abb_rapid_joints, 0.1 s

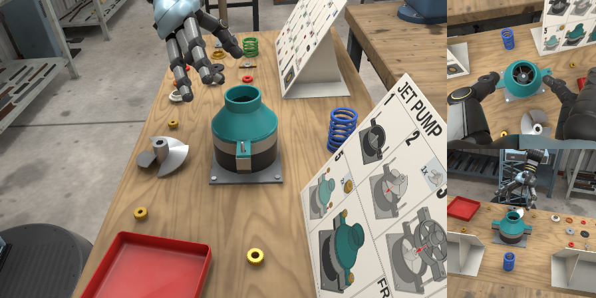R joints -38 33 -44 113 19 4 104, 817 -46 234, 60 -29 -75, -43 -90 0, 89, tips 0 -57 176, 30 125 157, 0 55 178, -30 124 157. Torso joints 472. Base. Camera 775 -712 536, 2 78 -62, 99 -10 -9
MoveAbsJ [-37.6,33.0,-43.7,113.2,18.8,4.5,104.1], vmax, fine, tool0;
g_MoveTo 88.8;
Set_thumb [0.0,-57.2,175.8];
Set_index [30.3,124.8,156.8];
Set_middle [0.0,54.9,178.0];
Set_ring [-30.3,124.3,157.3];
Set_torso [471.5];
Set_base [0.0,0.0,0.0];

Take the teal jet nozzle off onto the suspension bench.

MoveAbsJ [-43.9,40.4,-51.7,110.7,11.8,6.0,122.2], vmax, fine, tool0;
g_MoveTo 89.5;
Set_middle [0.0,54.5,178.0];
Set_ring [-30.3,124.4,157.1];
